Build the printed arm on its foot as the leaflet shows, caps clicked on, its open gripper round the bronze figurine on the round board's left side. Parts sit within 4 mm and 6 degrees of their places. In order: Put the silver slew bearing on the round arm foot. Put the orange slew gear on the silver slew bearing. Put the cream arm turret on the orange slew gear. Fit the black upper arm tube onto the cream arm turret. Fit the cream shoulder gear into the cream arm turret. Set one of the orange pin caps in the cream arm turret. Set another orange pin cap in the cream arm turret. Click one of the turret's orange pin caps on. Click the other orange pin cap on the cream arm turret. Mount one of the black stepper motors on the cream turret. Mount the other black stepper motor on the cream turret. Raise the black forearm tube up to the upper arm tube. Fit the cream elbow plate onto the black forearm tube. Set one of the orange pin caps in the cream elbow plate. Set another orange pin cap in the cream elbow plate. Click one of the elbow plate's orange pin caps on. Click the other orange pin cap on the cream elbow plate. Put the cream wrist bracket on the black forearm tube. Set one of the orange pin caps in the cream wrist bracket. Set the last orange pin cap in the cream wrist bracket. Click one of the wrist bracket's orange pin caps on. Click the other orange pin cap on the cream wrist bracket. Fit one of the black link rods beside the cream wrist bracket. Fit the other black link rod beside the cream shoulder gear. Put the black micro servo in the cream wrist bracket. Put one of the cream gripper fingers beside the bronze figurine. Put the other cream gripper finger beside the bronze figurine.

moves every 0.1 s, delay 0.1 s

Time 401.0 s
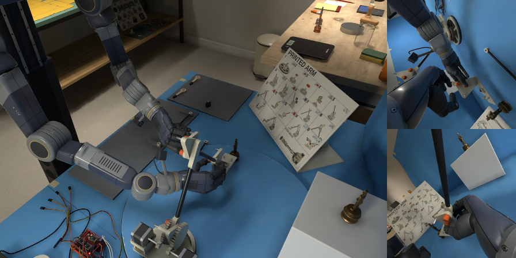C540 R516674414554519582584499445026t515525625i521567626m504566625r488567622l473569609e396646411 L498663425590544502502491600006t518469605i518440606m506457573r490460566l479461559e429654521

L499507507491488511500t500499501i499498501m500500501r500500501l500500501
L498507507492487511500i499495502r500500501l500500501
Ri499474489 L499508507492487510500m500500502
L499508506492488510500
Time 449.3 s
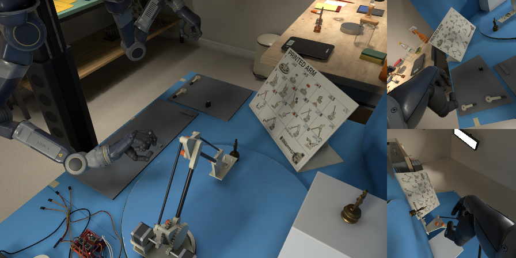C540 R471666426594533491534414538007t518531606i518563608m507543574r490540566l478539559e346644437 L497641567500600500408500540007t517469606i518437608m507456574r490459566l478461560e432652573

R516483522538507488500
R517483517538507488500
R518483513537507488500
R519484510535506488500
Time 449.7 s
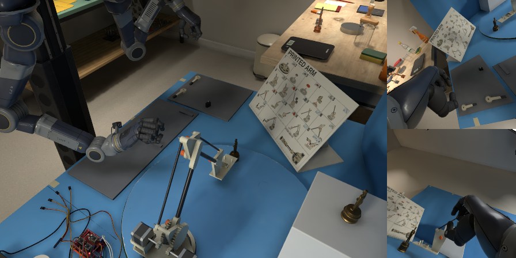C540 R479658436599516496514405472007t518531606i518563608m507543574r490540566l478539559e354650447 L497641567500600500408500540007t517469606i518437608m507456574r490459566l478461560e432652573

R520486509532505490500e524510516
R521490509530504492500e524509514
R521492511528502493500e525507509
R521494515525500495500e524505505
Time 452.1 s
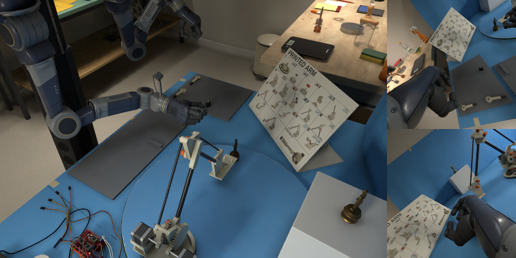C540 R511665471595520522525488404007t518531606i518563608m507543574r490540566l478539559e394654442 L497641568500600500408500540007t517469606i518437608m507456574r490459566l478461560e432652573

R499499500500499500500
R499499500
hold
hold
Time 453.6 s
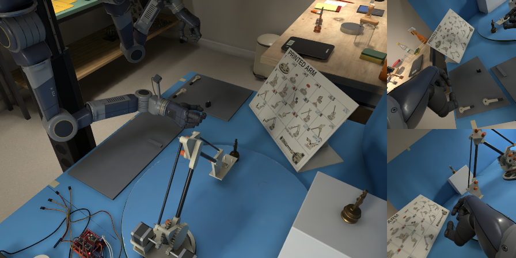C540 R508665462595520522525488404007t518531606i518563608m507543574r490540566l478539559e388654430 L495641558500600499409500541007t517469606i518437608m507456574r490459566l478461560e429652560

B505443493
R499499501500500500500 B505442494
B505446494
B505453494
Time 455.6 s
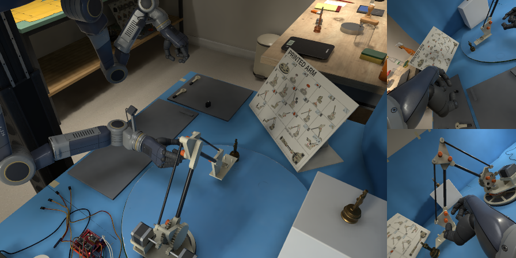C540 R494665420596520519522488403030t518519619i516581624m505548598r490538581l480537567e375654395 L484641517500600500410500544007t517469606i518437608m507456574r490459566l478461560e419652525

Rt498476501i503517498m499551517r498561530l491562530
Rt498488498i504506498m501526502r501536507l494555506
Rm501511499r501515498l499528495
Rr500508498l501511495
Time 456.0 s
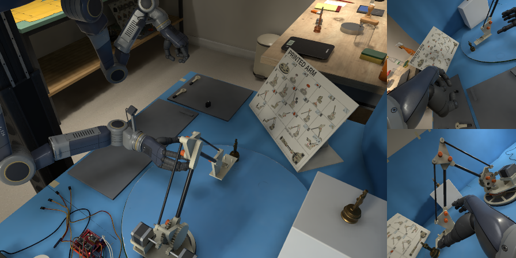C540 R494665420596520519522488403096t516489624i520602625m504603625r488599623l471598606e375654395 L484641517500600500410500544007t517469606i518437608m507456574r490459566l478461560e419652525

hold
Rl500503498
Rr500501500
R499499499500499500500t500512501i500494500m500491500r500491500l500493504
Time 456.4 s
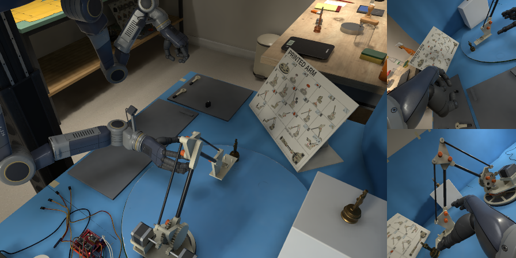C540 R494665420596520519522488403096t515488623i521601626m504606625r487607621l472603603e375654395 L484641517500600500410500544007t517469606i518437608m507456574r490459566l478461560e419652525

R499499497500497500500t500516501i500491500m500488500r500487500l500489505
R499500495501494500500t500515501m500488500r500488500l500489505
R500500493501490501500t500512500i500491499m500488500r500488500l500489503
R500499491502486501500t500513500i500490500m500488500r500487500l500495501
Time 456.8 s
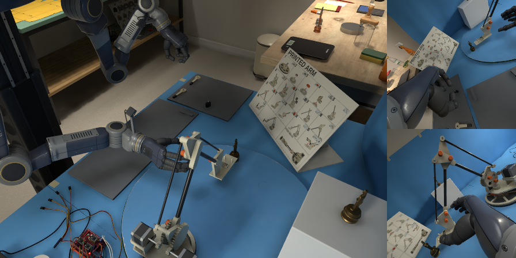C540 R494665419594520526529489405074t515504624i521592626m504594625r487594621l473590609e368655398 L484641517500600500410500544007t517469606i518437608m507456574r490459566l478461560e419652525

R500498490502484501500t500506500i500489500m500488500r500488500l500496500
R501498489502483501500t500504500i500495500m500495500r500495500l500497500
R501500489502482501500t500503500i500496500m500495500r500496500l500496500
R503498490502483500500t500504500m500499500e501499491
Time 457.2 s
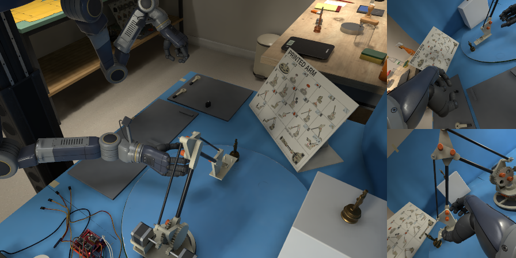C540 R495665415585521549551493414055t515512625i521582626m504582625r487582621l473584610e361656405 L484641517500600500410500544007t517469606i518437608m507456574r490459566l478461560e419652525

R503499490502486500500t501518497i500491499m500495499e506498470
R502503489501489501500t500505500i500497500m500498500
R504506489501489501500t501518497i500489499m500493499
R511508486501486501500t499491501i500503500m500500501
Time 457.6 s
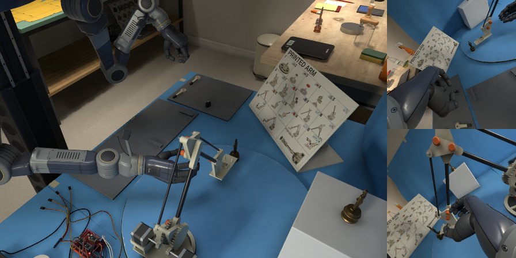C540 R496666411571520567569495428037t516524624i521575625m504578625r487579621l473582610e364654394 L484641516500600500410500544007t517469606i518437608m507456574r490459566l478461560e419652525

R518510483501484501500m500501500
R524511483501487501500
R526510487501491501500
R523507495501494500500
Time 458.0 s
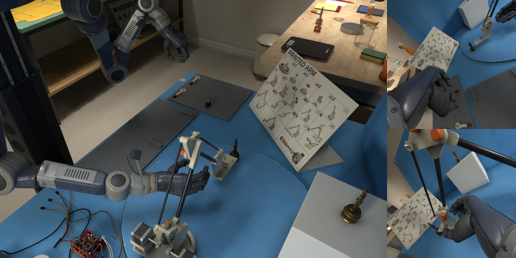C540 R504670405557520580582498442047t515516624i521578625m504578625r487579621l473582610e379650383 L484641516500600500410500544007t517469606i518437608m507456574r490459566l478461560e419652525

R517504501
R510503505
R505502506
R501501504500500501500
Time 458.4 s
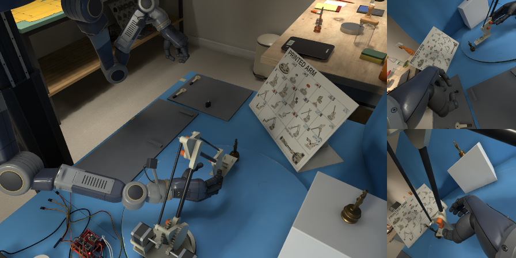C540 R511672406554519582584498446048t515515624i521578625m504578625r487579621l473582610e386648383 L484641517500600500410500544007t517469606i518437608m507456574r490459566l478461560e419652525

hold
R499499499
hold
R499499501
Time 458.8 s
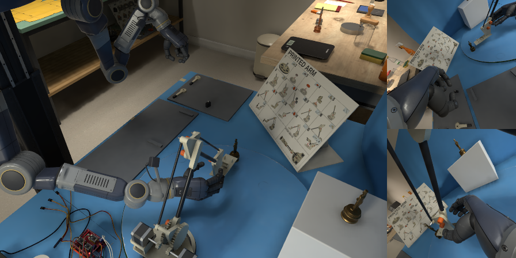C540 R512673406553519582584499446048t515515624i521578625m504578625r487579621l473582610e387648383 L484641517500600500410500544007t517469606i518437608m507456574r490459566l478461560e419652525

R500500503
R502500505
R504501507
R505502510
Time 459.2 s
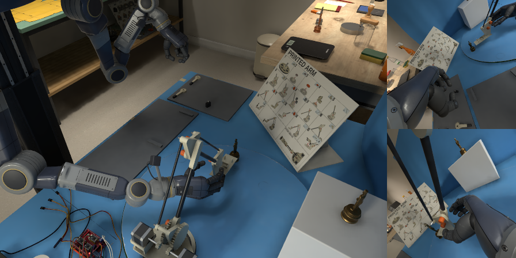C540 R513673408553520582584499446048t515515624i521578625m504578625r487579621l473582610e388648384 L484641517500600500410500544007t517469606i518437608m507456574r490459566l478461560e419652525

R505502511
R505501511
R504500508500500499500
R502500505
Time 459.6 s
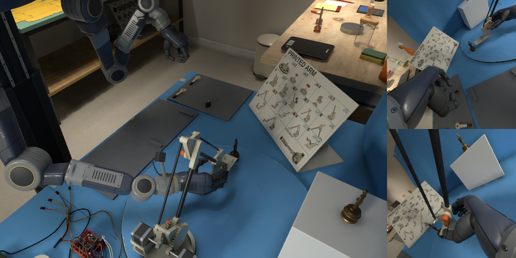C540 R516674413553519582584498446048t515515624i521578625m504578625r487579621l473582610e391648387 L484641517500600500410500544007t517469606i518437608m507456574r490459566l478461560e419652525

hold
R499499500
hold
R499499500
Rt500505500i500495500m500495500r500495500l500497500
Rt500512500i500488500m500488500r500488500l500490500
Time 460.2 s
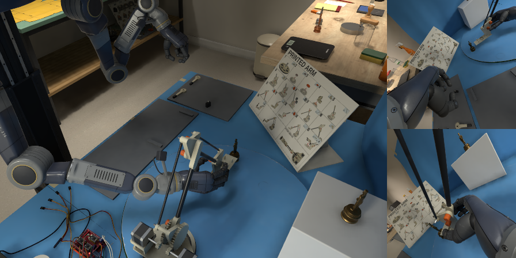C540 R516674414553519582584498446046t515516624i521577625m504578625r487579621l473581610e391648387 L484641517500600500410500544007t517469606i518437608m507456574r490459566l478461560e419652525

Rt500502500i500498500m500498500r500494500l500494500
Rt500506499i500498500m499500500r500495500l500494500
Rt500502500i500497500m500496500r500497500
Ri500496500m500495500r500496500l500496500
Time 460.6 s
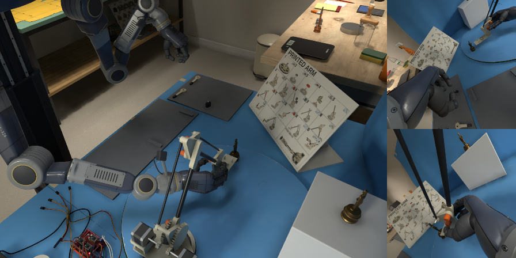C540 R516674414554519582584498446033t515524624i521572625m504573625r487570621l473573610e391648387 L484641517500600500410500544007t517469606i518437608m507456574r490459566l478461560e419652525

Rt500503500i500496500m500495500l500496500
Ri500499500m500501500r500497500l500495500
Rt501510498i500496499m500499499
Rt501516496i500493498m500497499
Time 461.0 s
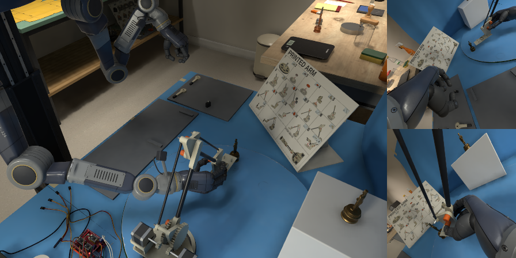C540 R516674414553519582584498446028t515526624i521570625m504570625r487565621l472567610e391648387 L484641517500600500410500544007t517469606i518437608m507456574r490459566l478461560e419652525

Ri500492498
Rt501515496i500490498m500494499r500498500l500499500
hold
hold
Rt501515496
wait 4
R498499500500499500500
hold
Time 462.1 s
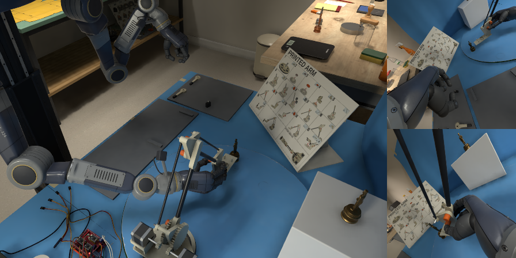C540 R516674414553519583584498446028t515526624i521569625m504569625r487564621l472566610e391648387 L484641517500600500410500544007t517469606i518437608m507456574r490459566l478461560e419652525

R498499500500499500500
Rm501495498
hold
hold
Li499500500
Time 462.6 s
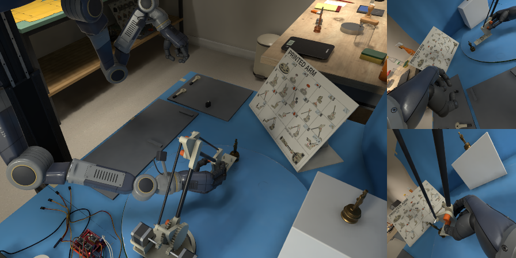C540 R516674414552519583585498447028t515526624i521569625m504569625r487564621l472566610e391647387 L484641517500600500410500544007t517469606i518437608m507456574r490459566l478461560e419652525

Lt500504505i498495507
Lt501516515i497481516
Lt501529518i496466516
Lt498536511i499467508
Lt499529503
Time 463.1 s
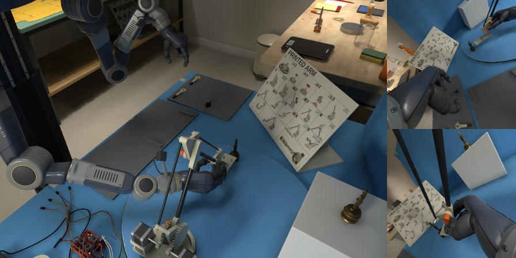C540 R516674414552519583585498447028t515526624i521569625m504569625r487564621l472566610e391647387 L484641517500600500410500544050t518496625i514404626m507456574r490459566l478461560e419652525

Lt497516499i501490498
Lt499506499
hold
Lt500501500
L499500500t499496501i500505501
Ri499490497 L501502500500498500500t499488501i500511502
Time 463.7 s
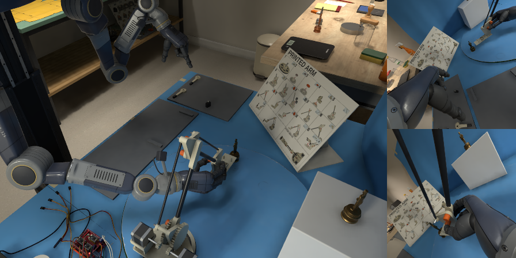C540 R516674414552519583585498447028t515526624i521569625m504569625r487564621l472566610e391647387 L484641517500600500410500544072t515512623i515394624m507456574r490459566l478461560e419652525

L503505501499495500500t500487501i500512501
L507510502499491499500t500488500i500514500
Ri500490498 L511514504499488499500t501493500i500512500
L513518505498485500500i500512500
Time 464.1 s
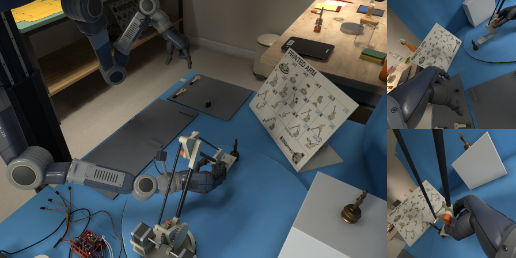C540 R516674414552519583585498447028t515526624i521569625m504569625r487564621l472566610e391647387 L487645517501600499406501534048t515497627i515411625m507456574r490459566l478461560e416653520

L515521506497482500500t500498498i500513500
L516522506497482499500t500490500i500512500
L516522506498482499500t500488500i500505500
L516521506498482499500t500489500i500505500
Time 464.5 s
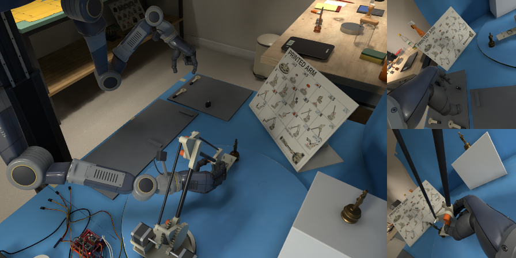C540 R516674414552519583585498447028t515526624i521569625m504569625r487564621l472566610e391647387 L494654520501600494400502508035t515491625i515426625m507456574r490459566l478461560e413655512

L516521505498481499500t500490500
L516522506498481499500t500498500i501506500
L516522506498482499500t501483497i502520495m500500498r500500498l501500498
L516521506498482499500t500499500i500501500m499500500r500501500l501500500
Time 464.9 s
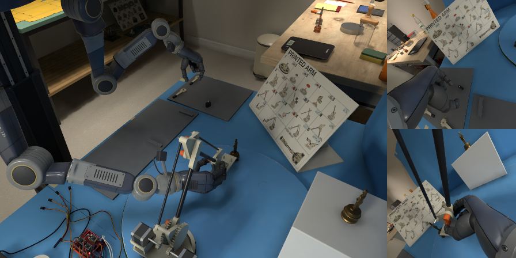C540 R516674414552519583585498447028t515526624i521569625m504569625r487564621l472566610e391647387 L502664523504600492402502480022t515481625i515431625m507456574r490459566l478461560e411655509

L516521506498481499500t501484497i501511497m500500499r500500498l500500499
L516522505497482499500t499504501i499489502m500500501r500500501l500500501
L516522505497482499500m500500501
L515522506498483499500i499490502
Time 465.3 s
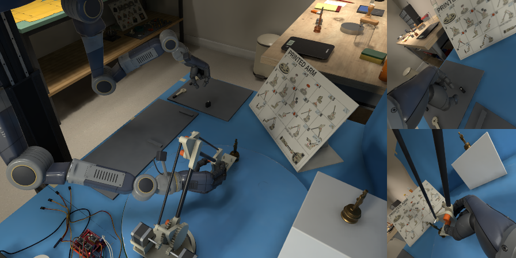C540 R516674414552519583585498447028t515526624i521569625m504569625r487564621l472566610e391647387 L511676525507599489413501450014t515474624i515433625m507456574r490460566l479461559e412655510

L513522505499485500500
L509521504499488500500
L506518502499492499500
L503513501499495499500
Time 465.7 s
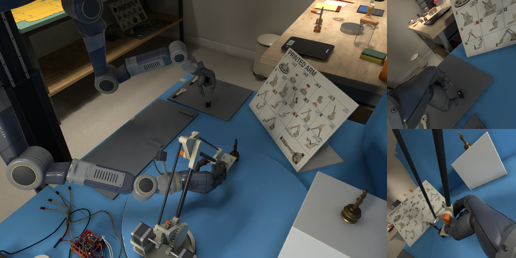C540 R516674414552519583585498447028t515526624i521569625m504569625r487564621l472566610e391647387 L516685527510599488424500436019t515477624i515429625m506456574r490460566l479461560e414655511

L500508500
L499503500
hold
hold
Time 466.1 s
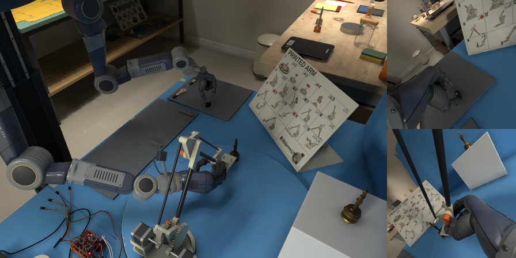C540 R516674414552519583585498447028t515526624i521569625m504569625r487564621l472566610e391647387 L516687527510599488425500434019t515477624i515429625m506456574r490460566l479461560e414655511

L499503500
L499507500
L498511499
L498514499501500500500
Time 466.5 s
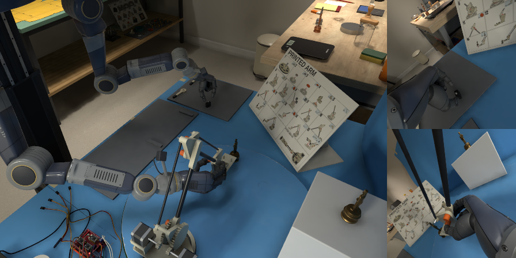C540 R516674414552519583585498447028t515526624i521569625m504569625r487564621l472566610e391647387 L516690527510599488425500434019t515477624i515429625m506456574r490460566l479461560e413655510

L498514499
L499511500
L499508500
L499504500
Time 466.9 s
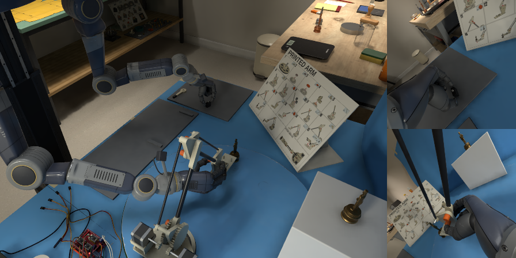C540 R516674414552519583585498447028t515526624i521569625m504569625r487564621l472566610e391647387 L516696527510599489425500434019t515477624i515429625m506456574r490460566l479461560e412655509

L499501500
hold
hold
Rt502515496 Lt501494500i500505500
hold
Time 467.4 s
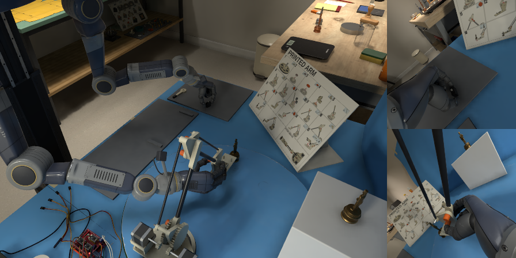C540 R516674414552519583585498447028t515526624i521569625m504569625r487564621l472566610e391647387 L516697527510599489425500434018t515476624i515430625m506456574r490460566l479461560e412655509

Li500505500
Rt501515496 Lt500496500i500505500
Lt500496500i500505500
Lt500499500i500501500
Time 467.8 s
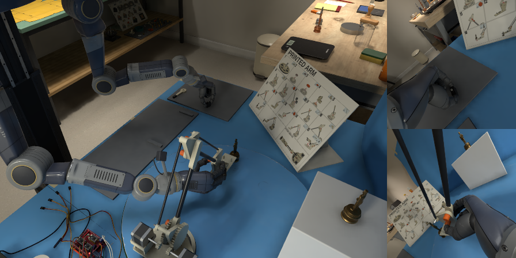C540 R516674414552519583585498447028t516526624i521569625m504569625r487564621l472566610e391647387 L516697527510599489425500434010t515471625i515435626m506456574r490460566l479461560e412655509

Lt500495498i501506498m500500499r500500499
Lt501488496i502513496m500500497r500500497l500500497
Lt501483495i502517494l501500497
Lm500500497r500500497
L499498500m500500497r500500497l501499498
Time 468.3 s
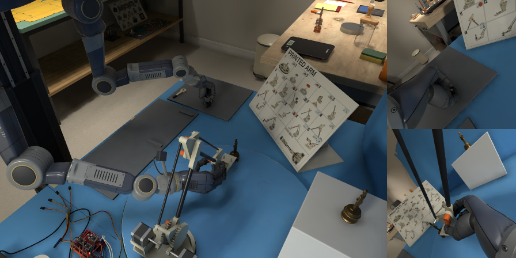C540 R516674414552519583585498447028t516526624i521569625m504569625r487564621l472566610e391647387 L516697527510599489425500434008t515470624i515437625m506456571r490460563l479461557e412655509

L499497500i503516495m500500497l501500498
L499492500m500500497r500500497l500500498
L499486499m500500497r500500497l500500498
L500481495500502500500e503499507
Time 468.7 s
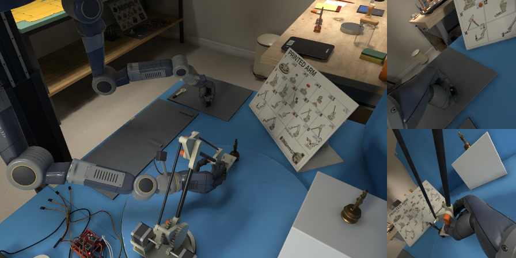C540 R516674414552519583585498447028t516526624i521569625m504569625r487564621l472566610e391647387 L516694527510599489425500434008t515470624i516437625m506456568r490460560l479460555e413655509

L500478488500505500500t502484495m500500497r500499497l500499498
L501476478499508500500
L503477466499512500500m500500497l500499498
L503479458500515500500
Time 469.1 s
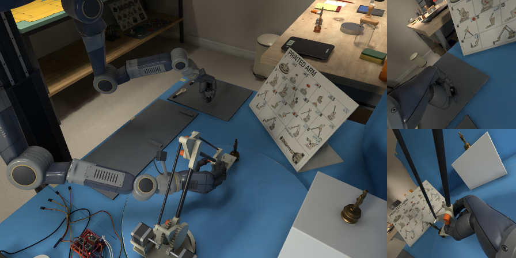C540 R516674414552519583585498447028t516526624i521569625m504569625r487564621l472566610e391647387 L517685519509599487419500442008t515470624i516437625m507456565r490459557l479459552e414655512

L504481453500518500500m500499498r500499499l500499499
L504482451499519500500
L504482450498518500500
L504482450499518500500r499499499e522495513
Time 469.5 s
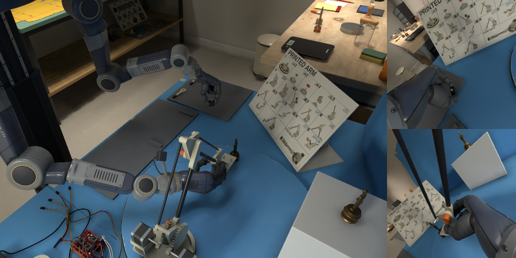C540 R516674414552519583585498447028t516526624i521569625m504569625r487564621l472566610e391647387 L519676496505599484405499468008t515469624i516437625m507455563r490458556l478458551e420654515

L504482451499518499500e526493514
L504482451499518499500
L504482450499519500500
L504481450499519500500
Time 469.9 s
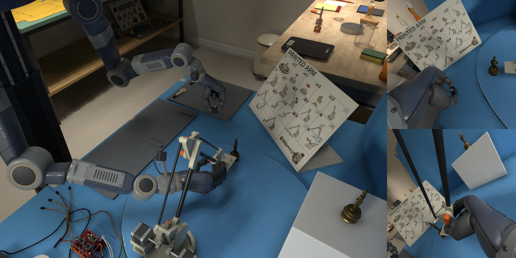C540 R516674414552519583585498447028t516526624i521569625m504569625r487564621l472566610e391648387 L520669476501599483400500493008t515469624i516437625m507455563r490458556l478458551e433650519

L504481450499518500500
L504482450498518500500
L505482450498518499500
L505482451499518499500e536478491
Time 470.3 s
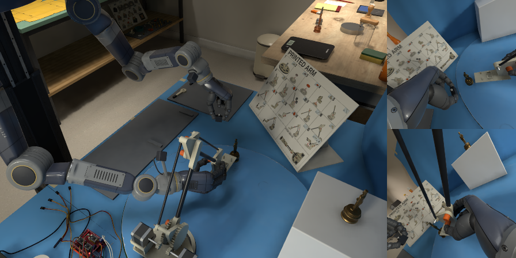C540 R516674414552519583585498447028t516526624i521569625m504569625r487564621l472566610e391648387 L522661454496598482402500521008t515469624i516437625m507455563r490458556l478458551e449643517

L504482451499518499500e535476488
L504488456499516500500
L503497463499513500500
L502509472499510499500
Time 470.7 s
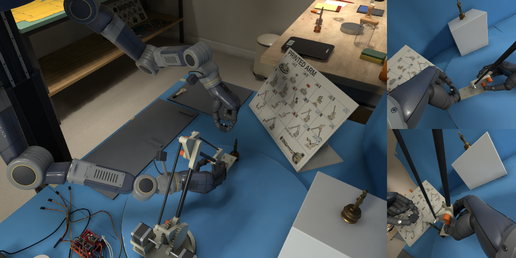C540 R516674414552519583585498447028t516526624i521569625m504569625r487564621l472566610e391647387 L524656431491598484412500547008t515469624i516437625m507455563r489458556l478458551e462634511

L500522482499506499500
L499532491499503500500
Ri499489497 L499538497t503484495r500499500
Rt500515496 L499536499
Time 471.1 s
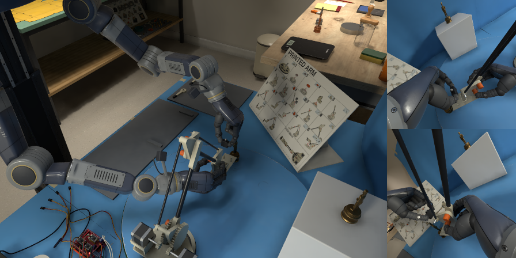C540 R516674414552519583585498447028t516526624i521569625m504569625r487564621l472566610e391647387 L525669426490598484415500553008t516470624i516437625m507455563r490457556l478458551e460637508

L498529499
Ri499490498 L498520500e496504501
Rt501515496 L499512500
L500505501
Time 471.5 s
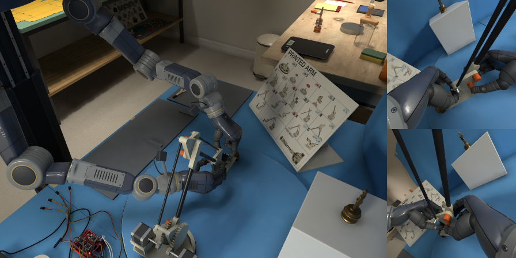C540 R516674414552519583585498447028t515526624i521569625m504569625r487564621l472566610e391648387 L525679425490598483415501553009t517470624i516437625m507455563r490457556l478458551e457639508

L499501500
hold
hold
hold
L498500502495499497500
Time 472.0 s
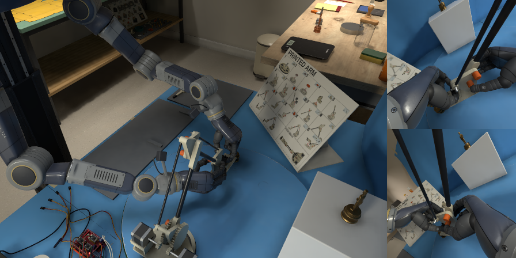C540 R516674414552519583585498447028t515526624i521569625m504569625r487564621l472566610e391648387 L525679425490598483415501553009t517470624i516437625m507455563r490457556l478458551e457639508

L498500503490498495500
L498500503488498495500
L498500503488498494500
L498501503488498494500
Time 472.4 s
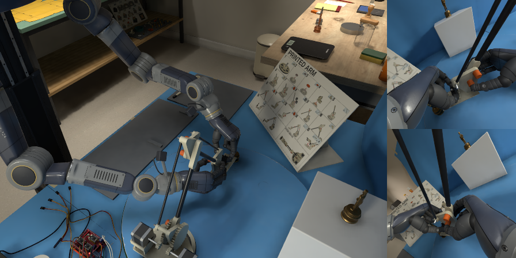C540 R516674414552519583585498447028t515526624i521569625m504569625r487564621l472566610e391648387 L524679426497595469414514550008t517470624i516437625m507455563r490457556l478458551e448645511

L499501503489498495500
L499500502494498497500
L499500500498499499500
L499499500
